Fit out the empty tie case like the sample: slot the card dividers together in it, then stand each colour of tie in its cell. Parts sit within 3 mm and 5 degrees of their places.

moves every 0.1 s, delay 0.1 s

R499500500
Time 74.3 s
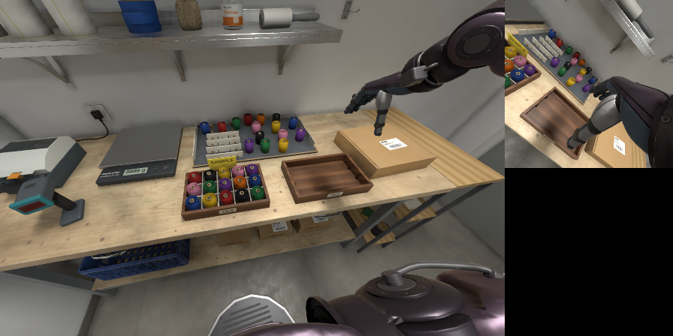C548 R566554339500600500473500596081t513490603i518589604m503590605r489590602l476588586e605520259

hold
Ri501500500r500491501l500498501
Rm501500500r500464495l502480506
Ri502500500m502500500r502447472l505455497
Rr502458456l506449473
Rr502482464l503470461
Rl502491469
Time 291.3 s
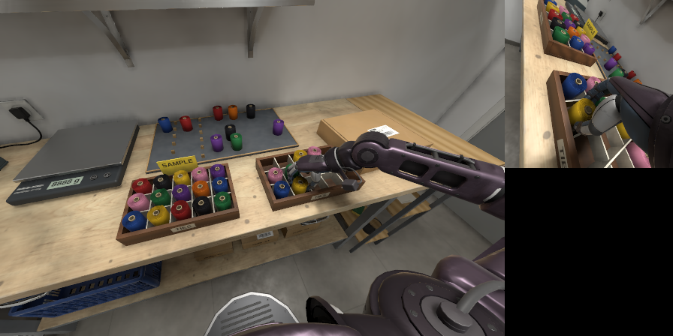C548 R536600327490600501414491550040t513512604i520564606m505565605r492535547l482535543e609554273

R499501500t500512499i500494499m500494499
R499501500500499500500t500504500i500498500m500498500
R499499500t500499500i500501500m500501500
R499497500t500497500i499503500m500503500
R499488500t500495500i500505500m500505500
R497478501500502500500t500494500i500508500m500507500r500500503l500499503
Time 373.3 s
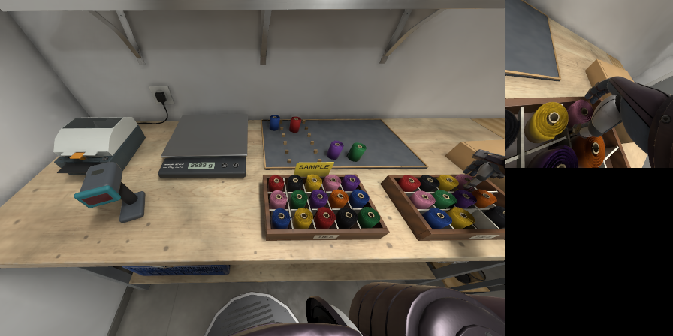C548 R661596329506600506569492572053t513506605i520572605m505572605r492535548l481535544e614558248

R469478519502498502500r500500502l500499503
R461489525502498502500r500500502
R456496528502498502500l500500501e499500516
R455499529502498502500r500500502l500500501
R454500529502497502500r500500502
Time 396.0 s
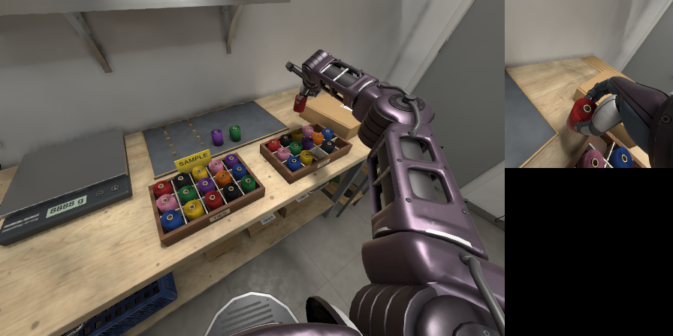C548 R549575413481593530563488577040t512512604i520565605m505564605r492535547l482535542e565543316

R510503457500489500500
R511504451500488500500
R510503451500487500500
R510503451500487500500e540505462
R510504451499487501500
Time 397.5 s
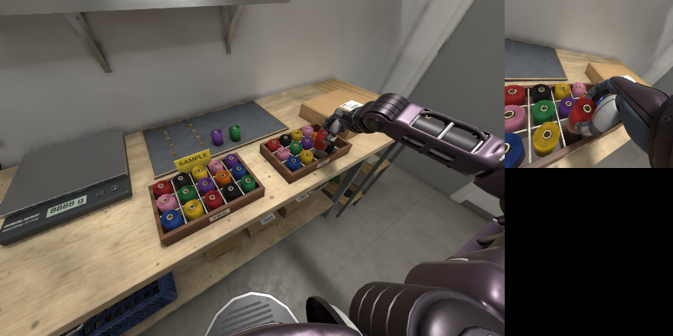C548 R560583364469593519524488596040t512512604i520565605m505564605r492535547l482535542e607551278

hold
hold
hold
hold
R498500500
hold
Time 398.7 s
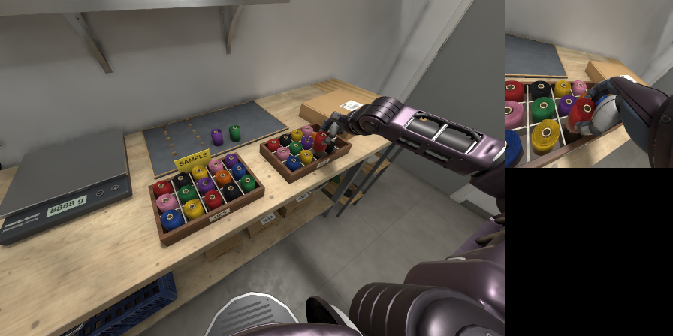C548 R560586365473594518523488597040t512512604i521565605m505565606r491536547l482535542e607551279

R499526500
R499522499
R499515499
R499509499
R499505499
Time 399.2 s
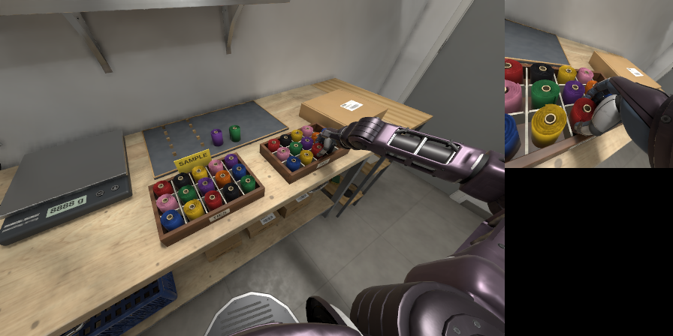C548 R560599365474595517522488597040t512512604i521565605m505565606r491536547l482535542e606553280

R499503500
hold
R499500499
hold
hold
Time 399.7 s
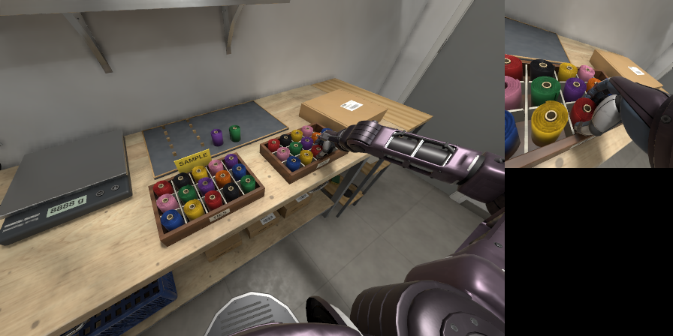C548 R560600365474595517522488597040t512512604i521565605m505565606r491536547l482535542e606554280

Rt502512498i499494499m500494498
R499500499500499499500t501504500i500498500m500498500
Rt500499500i500501500m500501500
R499497500t499497500i500503500m500503500
R499489500t499495500i500505500m500505500
R497480500500501500500t500494500i500506500m500507500r500498502l500499503
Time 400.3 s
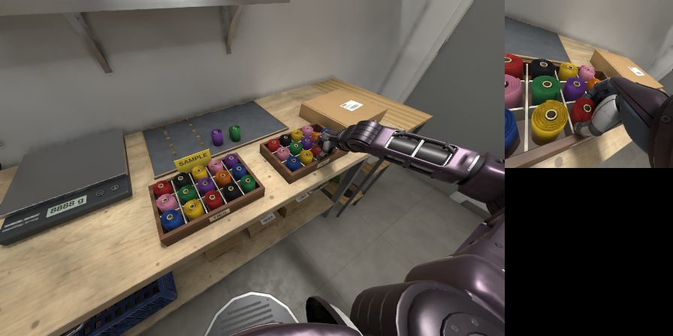C548 R560600365475595517522488597044t513510605i521567605m505566606r491536547l482535542e606553280

R489473502500500499500t500497500i499504500m500505500r500498503
R478471505500498498500r500499505l501498505
R465480509499497497500t500501500l501499502e484488525
R455491512499496497500r500500502l500500501
R449497514499496496500r500500502l500500501
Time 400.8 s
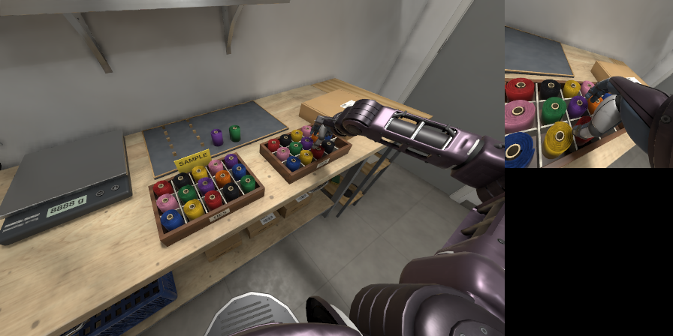C548 R551588367477596516519489597054t512506605i520572605m505573606r491534552l482533547e602550287

R448500513499496496500
R449499513499495496500r500500502
R450499512499495496500l501500501e464491531
R449499512500496495500r500500501l501500501e461492529
R449499513500496495500r500500501l500500501e456493528
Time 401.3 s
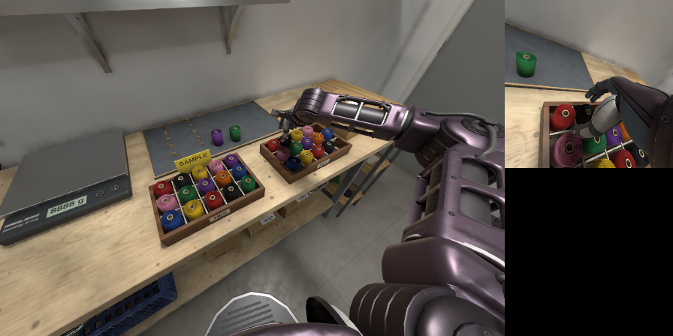C548 R524588374483598512510490599054t512506605i520572605m505573606r491534554l482533548e585546306

R449500513500495496500l500500501e456495524
R449499512500495496500l500500501e454497521
R450499511500495496500e452498518
R449499512500495496500e450497514
R450499512500496496500
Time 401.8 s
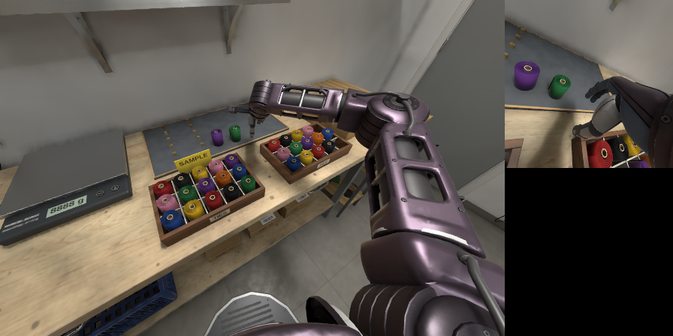C548 R497588382490599509501491600054t512506605i520572605m505573606r491534555l482533550e560543319

R449499512501496496500
R450499512501496496500
R453500511501496496500
R463503508501496497500
R474505505501497498500
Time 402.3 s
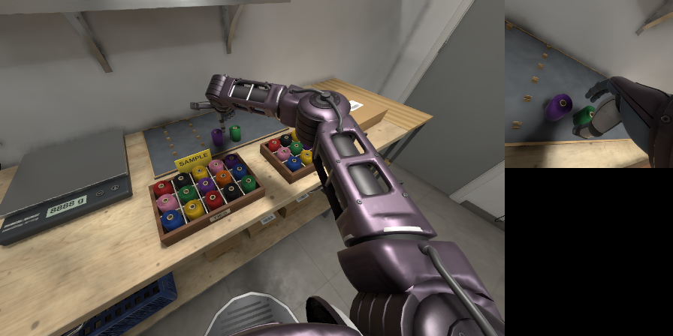C548 R471588389498600509492491599054t512506605i520572605m505573606r491534555l482533550e530544322

R488506503
R496506501
R500506500500500500500
R500504499
hold
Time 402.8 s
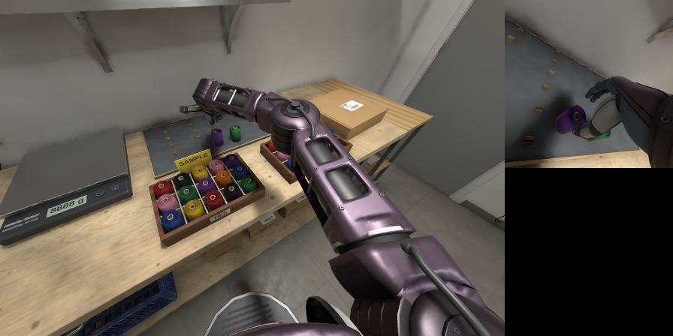C548 R464591391499600509489491599054t512506605i520572605m505573606r491534555l482533550e520547321

hold
hold
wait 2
R500499498
hold
hold
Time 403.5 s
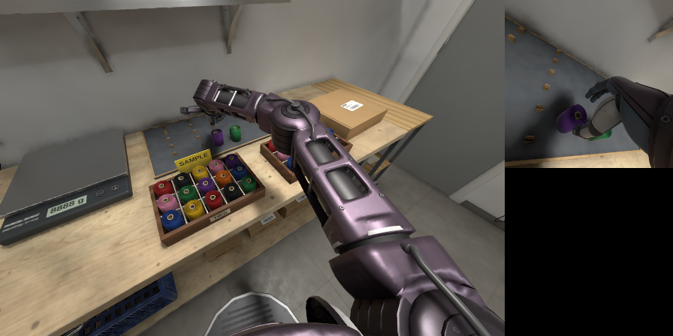C548 R464592391499600509489491599054t512506605i520572605m505573606r491534555l482533550e521548321

hold
R500508499
R501516499
R500519500
R500517499
R499510498
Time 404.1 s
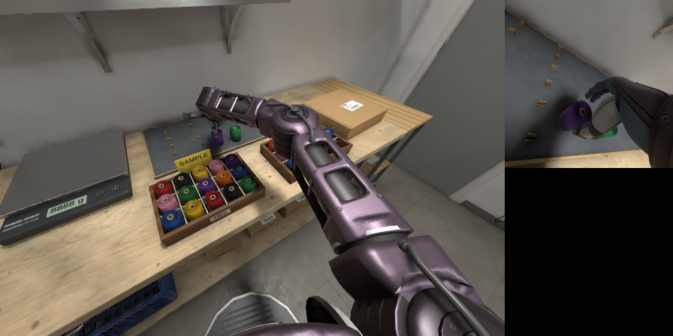C548 R465597391499600509489491599054t512506605i520572605m505573606r491534555l482533550e521551321

hold
hold
hold
Rt500505500i500495500m500495500
hold
Ri500495500m500495500
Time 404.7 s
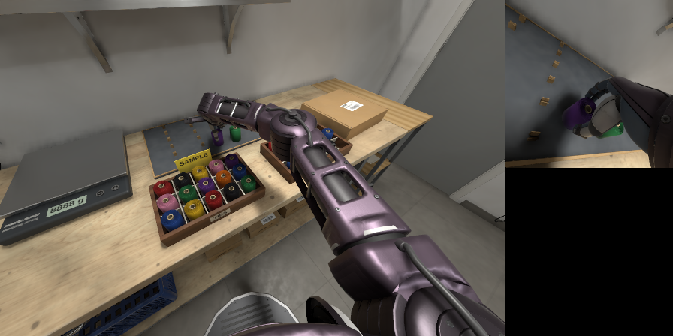C548 R465600391499600509489491599049t512508605i520569605m505570606r491534555l482533550e521552321

Rt500504500i500495500m500494500
Rt500504500i500495500m500494500
Rt501500500i500499500m500499500
Rt501506500i500498500m500498499
Rt501513498i499496499m500495498r500500497l501500498
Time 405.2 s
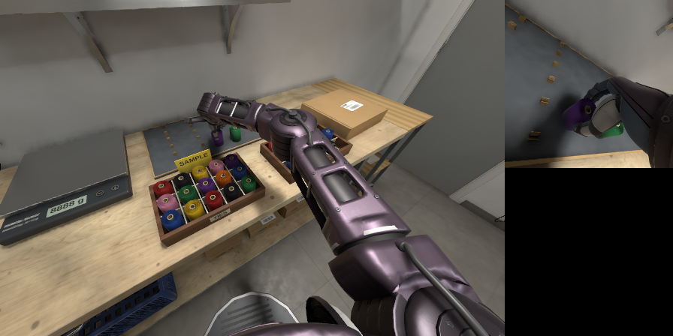C548 R465600391499600509489491599043t512510605i520565606m505565606r491534555l482533550e521552321

Rt501517498i499493499m500493498
hold
Rt500516497i499491499m500491498r500500498l501500498
Rr500500498
Rr500500498l500500498
hold
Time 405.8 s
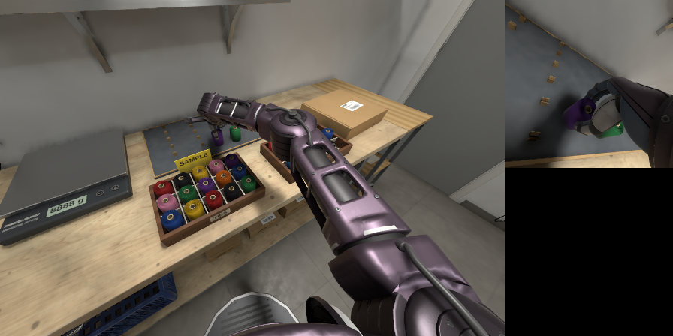C548 R465600391499600509489491599040t512512604i520565605m505565605r492534552l483533547e521552321

R500493499r500500498l500500498e499493500
R500483499
R499472498
R500462499r500501498l500501499
R508461500500501500500
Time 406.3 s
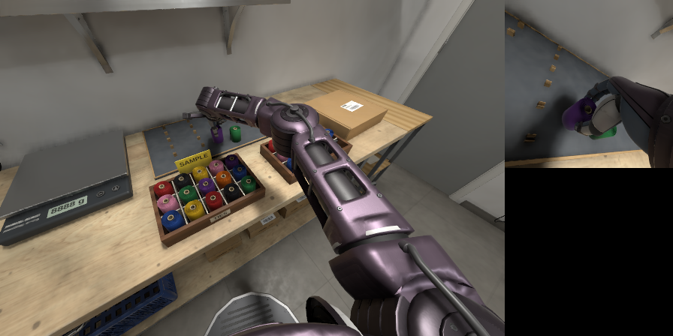C548 R465594391499600509489491599040t512512604i520565605m505565605r492534549l482533544e521548321

R522466501500502500500
R536477503500503500500
R546489505500504500500e539492502
R552497506500505500500e541493501
R552499505500505500500
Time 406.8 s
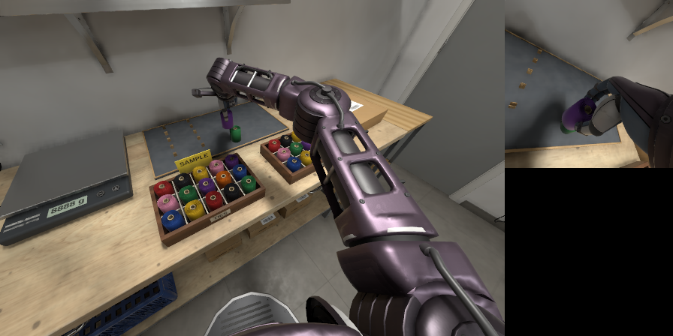C548 R479580393499600509494491599040t512512604i520565605m505565605r492535548l482534543e534540322

R552500505500505500500
R551499505500505500500
R551499505500505499500
R552499505500505499500
R553499505499506500500e529499492
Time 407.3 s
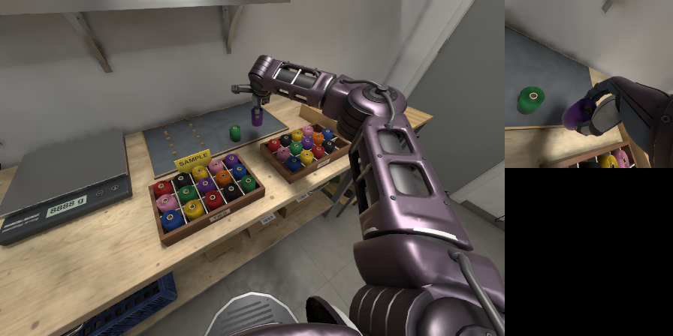C548 R508579396500600509503491600040t512512604i520565605m505565605r492535548l482534543e554540319

R552499505499505500500
R551499506500505499500
R552500506500505499500
R552499505500505500500
R552498505501505500500
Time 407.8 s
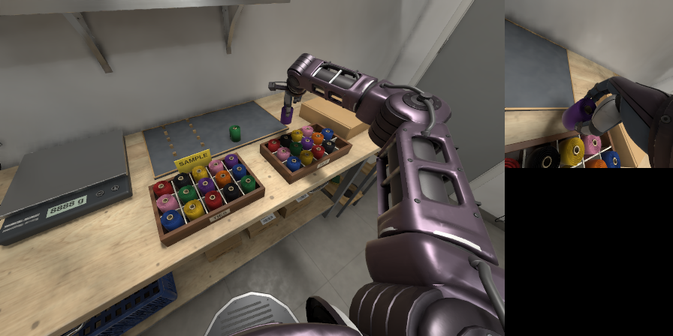C548 R537580400501600508513492599040t512512604i520565605m505565605r492535548l482534543e569542315

R551499505501505500500e515501493
R550499505500505500500
R543500504500505500500t502516497r500501499l500501499
R533503503500504499500
R520505501
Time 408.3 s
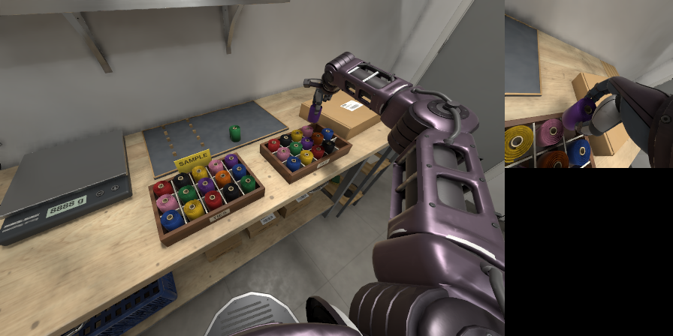C548 R564580403501600508522492597040t512512604i520565605m505565605r492535548l482534543e576543311

R507506500
R501506499
R498504499501500500500
R499502498
R499500498
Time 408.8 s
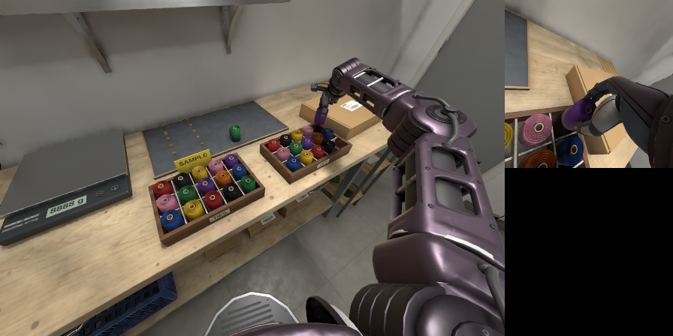C548 R569583404502600508523491597040t513512604i520565605m505565605r492536547l482535543e577545311

hold
hold
hold
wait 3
R499506498500500501500
R499514498500500502500
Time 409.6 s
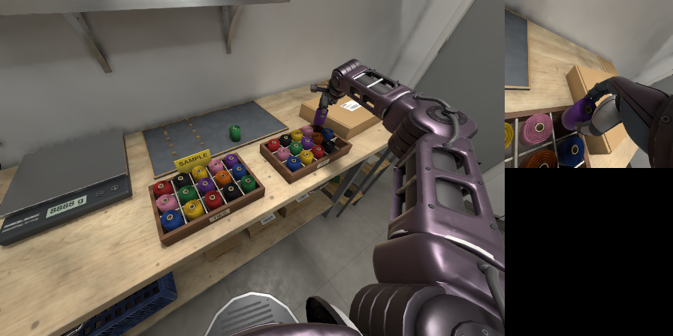C548 R569584404502600509523491597040t513512604i520565605m505565605r492536547l482535543e577545311

R499522499
R499525499
R499524498
R499519498
R500513498
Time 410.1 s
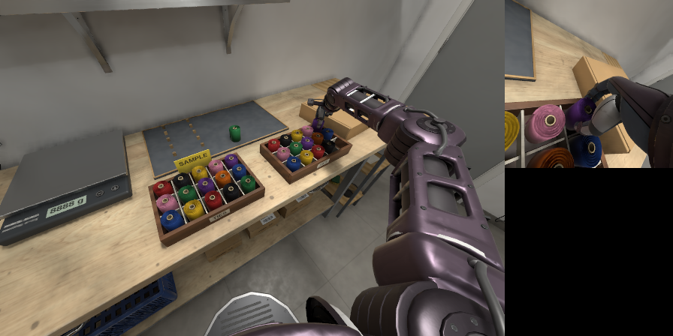C548 R569596404500600509524492597040t513512604i520565605m505565605r492536547l482535543e578551311

R500508499
R499504499
R499503499
R499501498
hold
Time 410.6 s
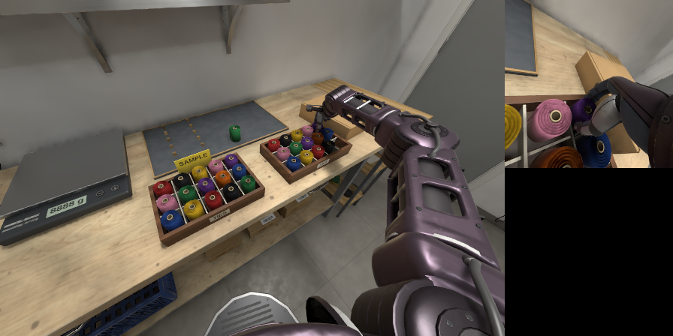C548 R569600404500600509524492597040t513512604i520565605m505565605r492536547l482535543e578553311

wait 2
R500498499
R500497499
R500498499
R500500499t500516498m500493499r500501500
hold
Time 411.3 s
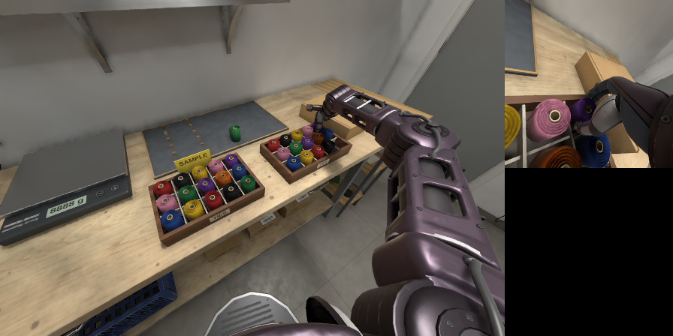C548 R569600404500600509524492597040t513512604i520565605m505565605r492536547l482535543e578553311

hold
hold
Rt500508499i500496499m500496499
R500499499500499500500t501500500i500499500m500499500
Rt500498500i500502500m500502500
R499496499t500496500i500504500m500505500
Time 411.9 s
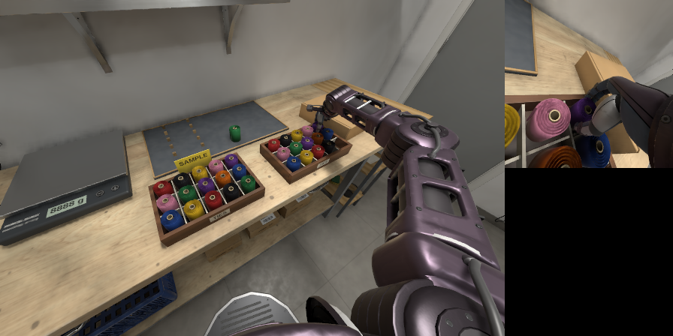C548 R569600404500600509523492597041t512511604i520565605m505565606r492536547l482535543e578553311

R499489499t500494500i500508500m500508500r500500501l500500501
R497480498500501500500t500496500i500506500r500498505l500498504e500489499
R489473497500500500500t500499500m500503500r500499503l500499503e499483499
R478470497501497500500r500498503l501499505e498485500
R464479496500494500500r500498503
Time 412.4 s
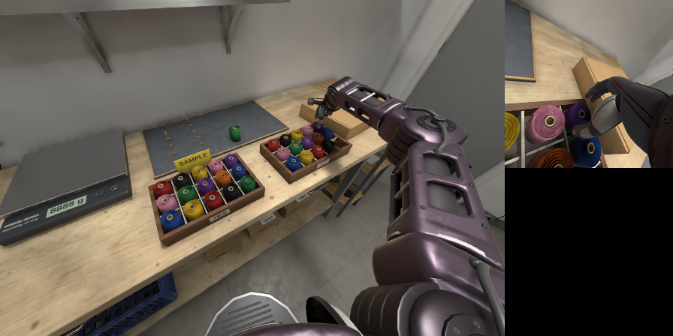C548 R568593404500600508523492597055t512505605i520572605m505573606r492535551l481533546e577549311

R453491496500493499500l501499503
R449497496500492499500r500500502
R448499495500492500500l500500501
R448499494500492500500r500500501
R449499495500492500500r500500501e480497509
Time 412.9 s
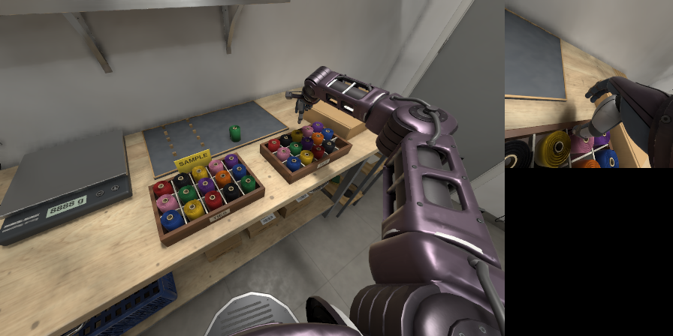C548 R544588402500600509510491599054t512506604i520573605m506573606r492533554l482533550e572546314

R448499495500492500500r500500501e478494508
R448499495500492500500
R448499495500492500500
R449500495500492500500
R448499495500492500500
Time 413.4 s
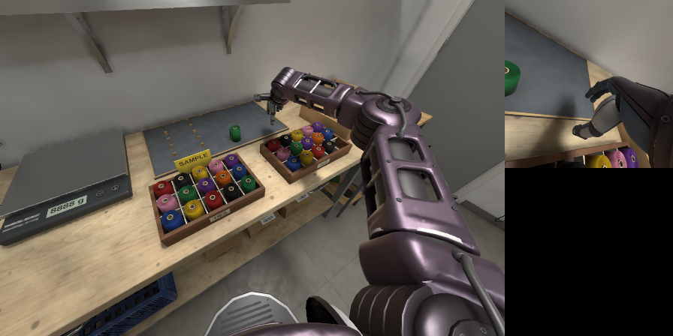C548 R516588400499600508495492600054t512506604i520573605m506573606r492533555l482533550e559545319

R448499495501492500500
R450500495501492500500
R453500495500492500500e466499503
R463502496500494500500
R474504497501496500500
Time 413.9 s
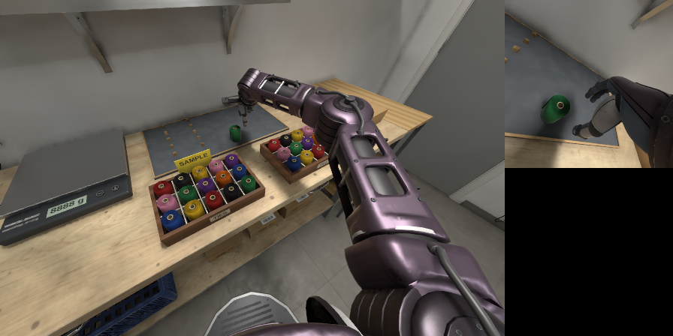C548 R489588398498600508480492598054t512506604i520573605m506573606r492533555l482533550e541545322

R487507497
R496507498
R499505499
R499504499
hold
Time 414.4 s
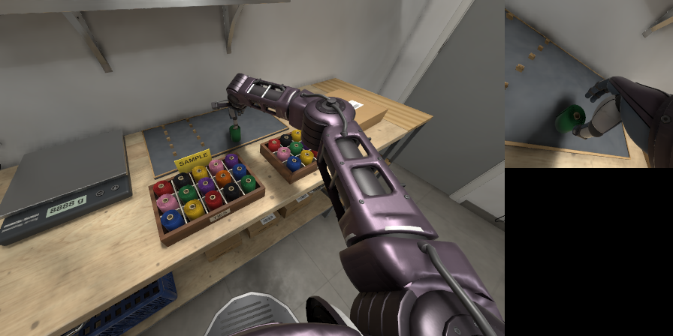C548 R482591398498600509477491597054t512506604i520573605m506573606r492533555l482533550e536547322

hold
hold
R500507498
R499516498
R499519498
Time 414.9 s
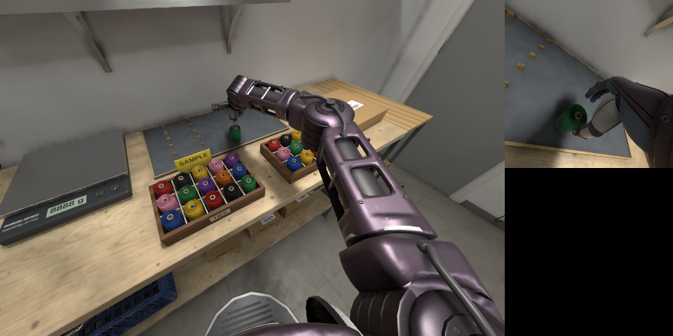C548 R482593398498600509477491597054t512506604i520573605m506573606r492533555l482533550e536548323

R499517499
R500510499
hold
hold
hold
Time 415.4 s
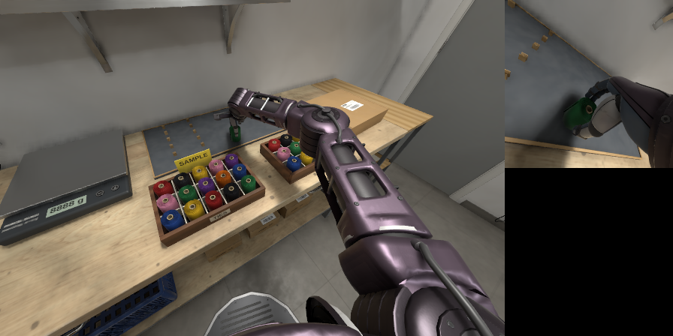C548 R482600397498600509477491597054t512506604i520573605m506573606r492533555l482533550e536552323

Rt500505500i500495500m500495499
hold
Rt500505500i500495500m500495500
Rt500504500i500495500m500495500
Rt500504500i500495500m500495500
Rt500499500i500499500m500499500
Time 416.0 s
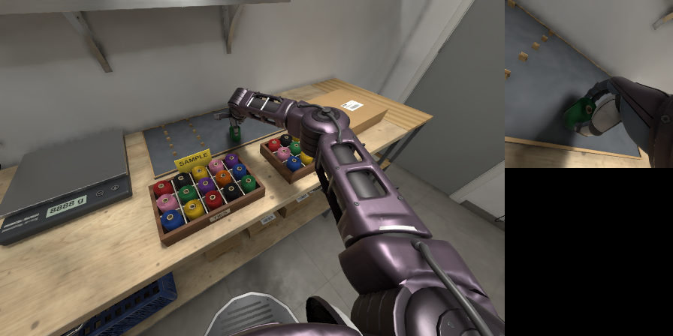C548 R482600397498600509477491597044t512511605i520567605m505567605r492533555l482533550e536552323

Rt501506500i499498500m500498500
Rt501513499i499496500m500496499r500500498l500500498
Rt501517497i499493499m500493498
Rr500500497l501500498
Rt501516497i499491498m500491498l501500498
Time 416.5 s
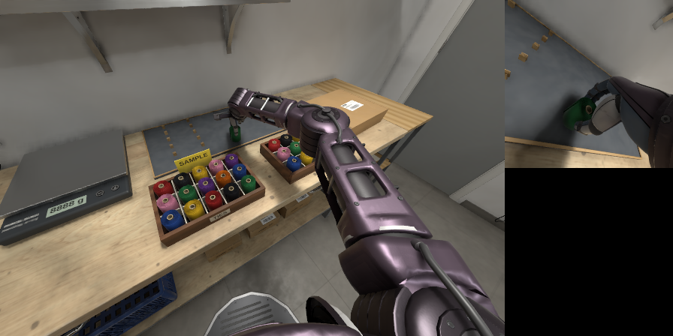C548 R482600397498600509477491597041t513513605i520566606m506566605r492533553l482533548e536552323

Rr500500498
Rr500500498l500500498
hold
R499493499i500492499r500500498l500500498
R499483499
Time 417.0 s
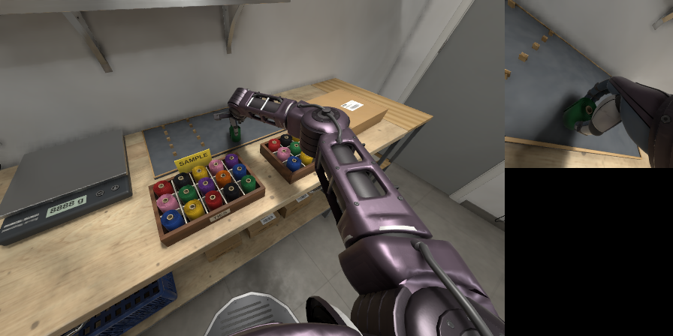C548 R482600397498600509477491597040t513512604i520565605m506566605r492533550l482533546e536552323

R499472498
R500462498r499501499l500501499
R507461497499501499500e505478497
R521466495499503499500e518479497
R535477493500506500500e533485496
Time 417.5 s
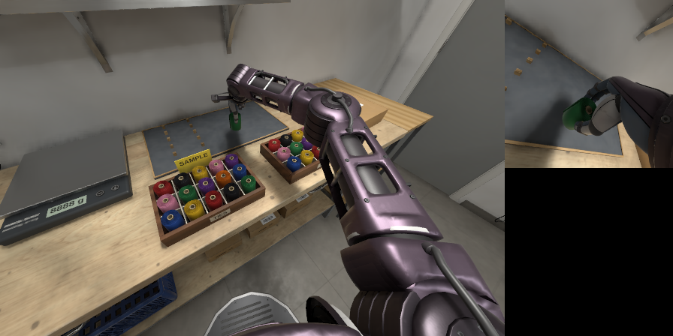C548 R485583397499600508478492597040t513512604i521565605m506566605r491534548l482534544e538544322

R545489491500508500500r500501499l500501499e541490494
R550496490500509500500
R551499490500509500500
R550499490500508500500
R550499490499509500500
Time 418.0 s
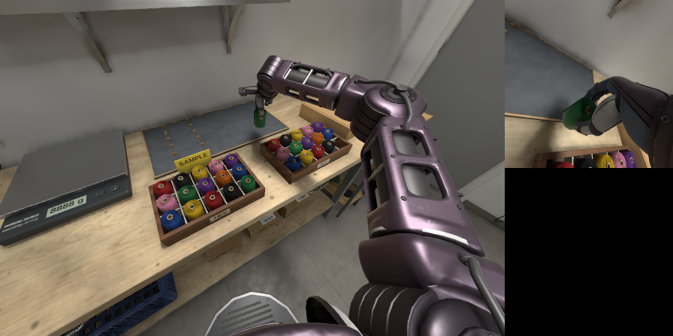C548 R510579392499600509493491599040t513512604i521565605m506566605r492535547l482535543e559539318

R550499490499509500500
R550499489500509499500e534500483
R551499489500509499500e533500481
R551499490500509500500e531501480
R551499490500508500500
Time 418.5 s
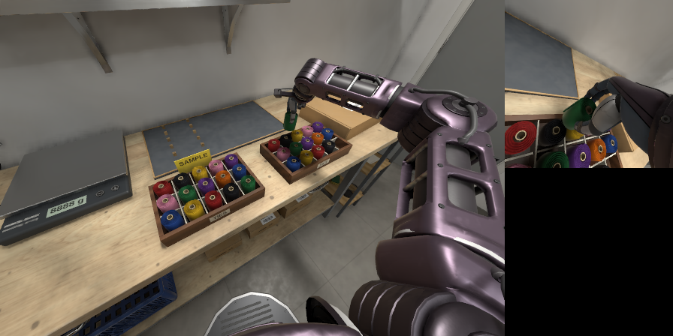C548 R538579387501600508510492599040t513512604i521565605m506566605r492535547l482535543e578540309

R550499490499509499500
R550499490499509499500
R550499490500509500500
R550499490500509500500
R549499490500508499500
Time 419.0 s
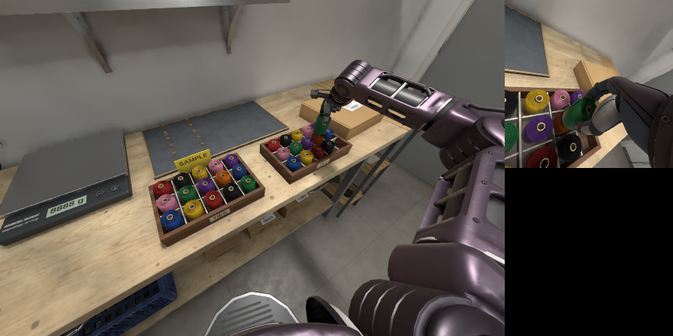C548 R566579382502600508526492596040t513513604i521565605m506566605r492535547l482535543e592543298

R543501491500507499500
R532503493500506500500
R519505496500504500500
R507506498
R500506500
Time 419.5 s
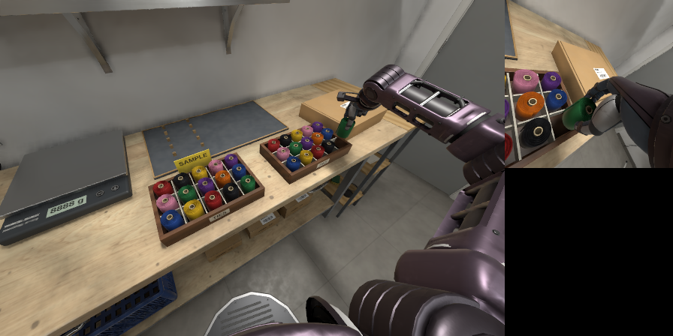C548 R584581379503600507536492593040t513513604i521565605m506566605r492535547l482535543e599546291

R498505500
R499503499
hold
R499499499
hold
hold
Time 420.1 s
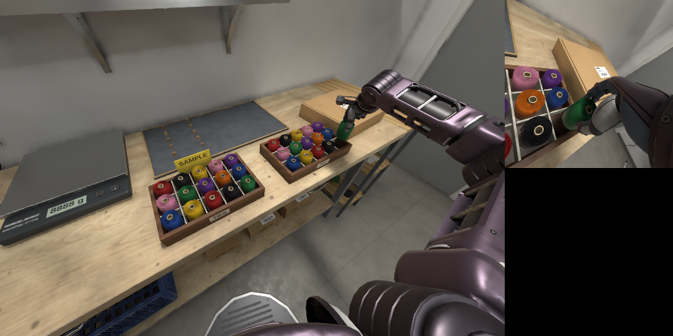C548 R584583379503600507536492593040t513513604i521565605m506566605r492535547l482535543e599547291

hold
R498506499501500500500
R497515499
R497523499r500501499e501502498
R498526499
R499523499
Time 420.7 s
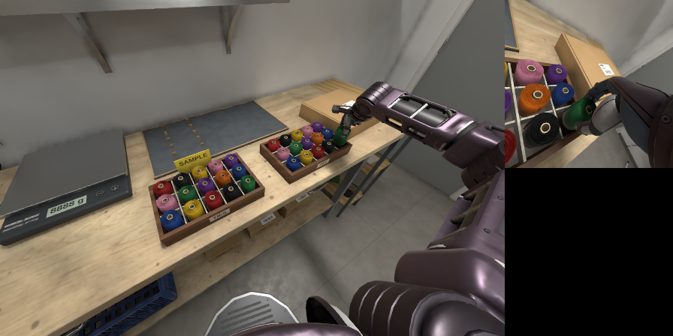C548 R583590379503600508536491593040t513513604i521565605m506566605r492535547l482535543e599548291

R499520499
R499513499501500500500
R499508499
R500505498
R500503499
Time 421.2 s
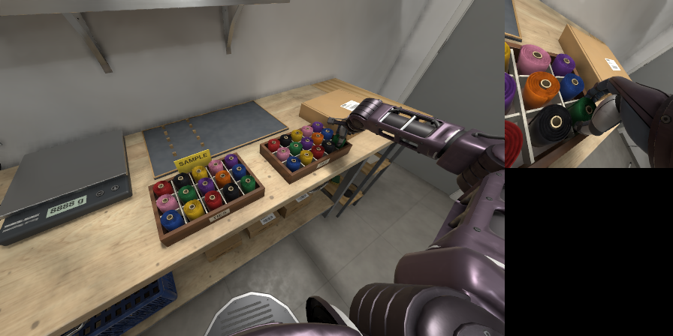C548 R583599379503600509536491593040t513513604i521565605m506566605r492536547l482535543e599550291

R499501499
hold
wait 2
Rt501508499i499496500m500496499
R499499499500499500500t499500500i500499500m500499500
Rt500498500i500502500m500502500
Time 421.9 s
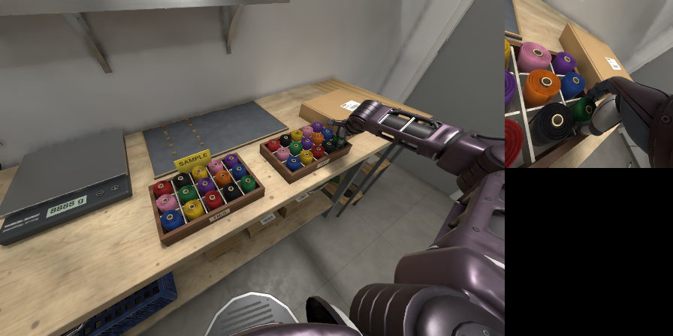C548 R583600379503600509536491593041t513512604i520566605m506566605r492536547l482535543e599550291

R499497499t500496500i500504500m500504500
R499491499t500491500i500511500m500510500r500500501l500500501
R499483500500501500500t500483500i500515500m500517500r500499505l501498502
R499473499t500487500i499511500r500499504l500498504
R499465498500499500500i499508500m499507500l500499503
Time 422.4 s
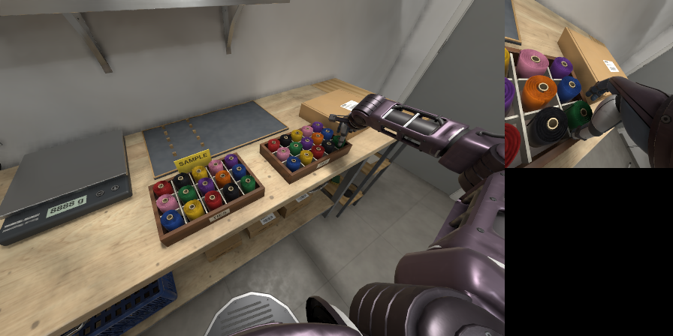C548 R583595379503600509536491593070t512497605i521580606m506581606r492535550l482534544e600550291

R497463493500494500500r500498503
R495466489500490500500i500501500l500500501
R493474486500487500500r500499502l500500501
R493482484500485500500r500500502l500500501
R492485483500484500500r500501502l501500503
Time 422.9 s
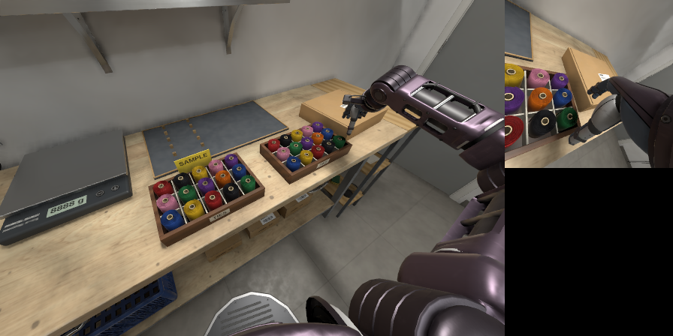C548 R582579375502600509524491597077t512494605i520584606m505584606r492533553l482533547e602547287

R492486484499484500500
R492486484499484500500
R492487484500485500500
R493487485500486500500
R493488486499487500500
